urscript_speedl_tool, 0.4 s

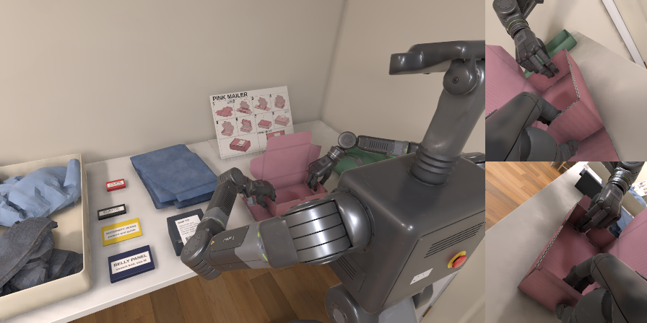R 338 752 922, -3 100 1, -92 -2 -39, 3, tips 16 41 122, 23 58 123, 4 58 124, -11 44 57, -22 41 51. L 131 771 825, 23 96 12, -86 26 -43, 0, tips 17 -42 123, 25 -53 126, 8 -53 126, -10 -43 56, -21 -41 51. Base. Camera 791, 3 57 82, 100 -5 0

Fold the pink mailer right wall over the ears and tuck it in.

speedl(in_tool([0.000, -0.001, 0.011, 0.24, 0.00, -0.01]), a=5) # right
rq_move(255) # right
set_thumb([0.002, 0.000, 0.001]) # right
set_index([0.000, -0.003, -0.002]) # right
set_middle([0.000, -0.002, -0.003]) # right
set_ring([0.000, 0.000, 0.000]) # right
set_little([0.000, 0.000, 0.000]) # right
speedl(in_tool([-0.001, -0.002, -0.004, 0.00, 0.00, 0.00]), a=5) # left
rq_move(255) # left
set_thumb([0.000, 0.000, 0.000]) # left
set_index([0.000, 0.000, 0.000]) # left
set_middle([0.000, 0.000, 0.000]) # left
set_ring([0.000, 0.000, 0.000]) # left
set_little([0.000, 0.000, 0.000]) # left
set_base([0.000, 0.000, 0.000])
